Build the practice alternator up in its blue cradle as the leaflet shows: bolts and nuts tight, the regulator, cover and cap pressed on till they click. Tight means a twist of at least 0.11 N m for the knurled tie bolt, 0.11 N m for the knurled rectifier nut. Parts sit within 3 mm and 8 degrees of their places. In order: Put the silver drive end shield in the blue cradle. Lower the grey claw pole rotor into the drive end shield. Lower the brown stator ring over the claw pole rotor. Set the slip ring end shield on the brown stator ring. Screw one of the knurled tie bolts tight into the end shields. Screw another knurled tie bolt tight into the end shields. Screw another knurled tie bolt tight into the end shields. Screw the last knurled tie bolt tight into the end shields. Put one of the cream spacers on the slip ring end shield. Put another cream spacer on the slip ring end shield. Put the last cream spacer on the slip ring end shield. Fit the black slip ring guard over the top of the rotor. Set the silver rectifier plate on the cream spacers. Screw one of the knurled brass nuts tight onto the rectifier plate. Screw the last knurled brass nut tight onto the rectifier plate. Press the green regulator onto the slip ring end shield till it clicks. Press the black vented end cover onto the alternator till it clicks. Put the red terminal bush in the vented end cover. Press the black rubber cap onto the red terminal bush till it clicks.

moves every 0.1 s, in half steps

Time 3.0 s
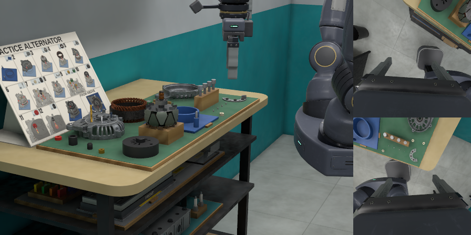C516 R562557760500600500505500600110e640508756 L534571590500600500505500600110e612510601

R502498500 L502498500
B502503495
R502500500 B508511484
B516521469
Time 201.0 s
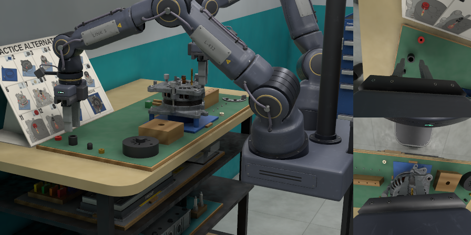C516 R522600687500600500464500407015e584512725 L430622640500600500527500596038e500534618

R504502502500612500500
R504504502500614500500
R504504502500614500500
R504504502502612500500
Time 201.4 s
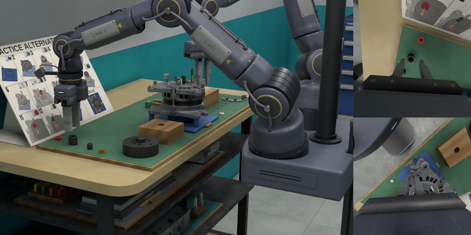C516 R522600687500600500407500463015e586510721 L430622640500600500527500596038e500534618

R504504502502614500500
R504504502500614500500
R504504502500612500500
R504504502500612500500
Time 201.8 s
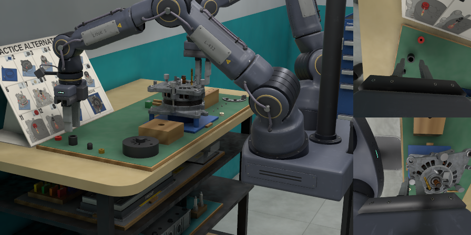C516 R522600687500600500411500545015e587509716 L430622640500600500527500596038e500534619

R504504502500612500500
R504504502500614500500
R504504502500612500500e502494470
R504504502500612500500
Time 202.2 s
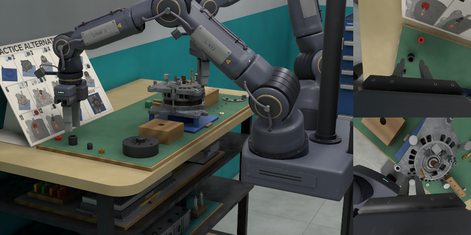C516 R522600687500600500473500596015e589507711 L430621640500600500527500596038e500534618

R504504502500614500500
R504504502500612500500
R504504502500614500500
R504504502500614500500
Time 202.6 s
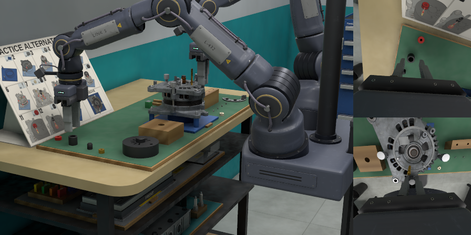C516 R522600687500600500553500585015e590506706 L430622640500600500527500596038e500534619

R504504502500614500500
R504504502500614500500
R504504502500614500500
R504504502500614500500
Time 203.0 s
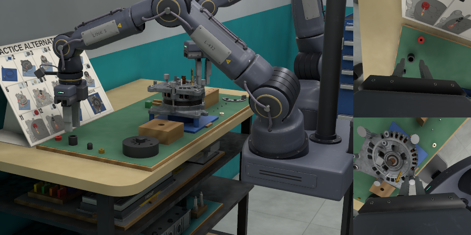C516 R522600687500600500598500519015e591506701 L430622640500600500527500596038e500534619

R504504502500614500500e503500459
R504504502500614500500
R504504502500614500500
R504504502500604500515
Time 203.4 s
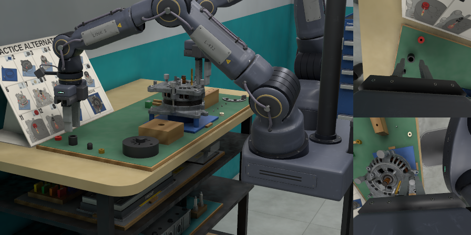C516 R522600687500600500579500439015e592506693 L430622640500600500527500596038e500534619

R504504502500570500507
R504502502500524500500
R504502502500462500500
R504500502500414500500
